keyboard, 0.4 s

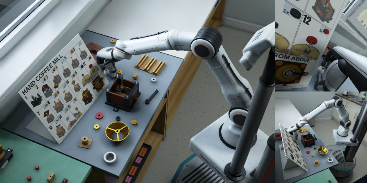R -167 1388 1381, -2 100 3, -58 -4 82, 21, tips 24 37 155, 24 96 156, 9 62 105, -14 57 94, -30 55 84. Base. Camera 1389, 0 74 67, 100 1 0

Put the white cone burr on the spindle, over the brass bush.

> x10 thumb 0 7 0 index 0 -5 0
